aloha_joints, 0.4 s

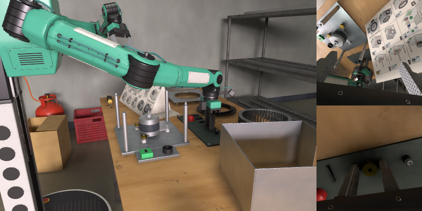R joints 64 26 -75 55 -111 79 31, 732 -257 23, 0 -1 -100, -5 -100 1, 36. L joints 78 50 -65 136 85 -80 39, 437 107 343, 22 -42 -88, 73 67 -14, 110. Torso joints 712. Base. Camera 251 -1157 439, 26 92 -30, 96 -28 -3
[1.355, 0.879, -1.135, 2.375, 1.483, -1.393, 0.675, 1.00, 1.111, 0.457, -1.315, 0.967, -1.945, 1.379, 0.548, 0.32, 0.712, 0.000, 0.000, 0.000]

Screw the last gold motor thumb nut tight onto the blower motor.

[1.354, 0.879, -1.135, 2.375, 1.483, -1.393, 0.674, 1.00, 1.112, 0.457, -1.316, 0.966, -1.944, 1.380, 0.547, 0.27, 0.712, 0.000, 0.000, 0.000]
